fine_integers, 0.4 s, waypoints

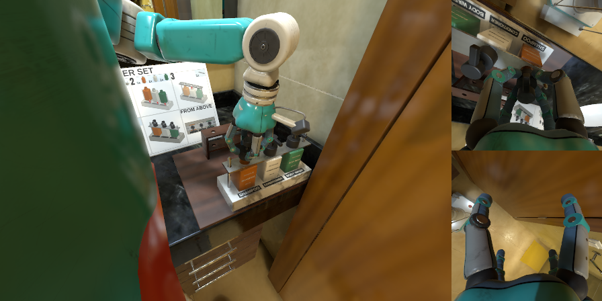R 236 -437 626, 56 -3 -83, -7 -100 -1, 126, tips 0 -73 123, 72 0 123, 0 72 123, -72 0 123. L 328 314 161, -3 12 -99, -40 -91 -10, 27, tips 0 20 124, 20 0 123, 0 -20 123, -20 0 123. Base. Head 58 38. Camera 121 73 406, 42 67 -62, 85 -53 0
23577,-43740,62564,29892,-1017,9128,12610,0,-7254,12322,7237,0,12328,0,7238,12328,-7239,0,12327,32754,31410,16129,-29627,6202,779,2686,0,2008,12355,2018,0,12338,0,-2018,12337,-2023,0,12279,0,0,0,10126,6675

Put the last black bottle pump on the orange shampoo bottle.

23594,-43735,62558,29893,-1017,9128,12610,0,-7253,12323,7235,0,12329,0,7235,12329,-7235,0,12329,32496,32106,16008,-29906,6262,505,1218,0,1006,11951,727,0,11758,0,-633,11808,-916,0,11784,13,0,-1,10121,6673
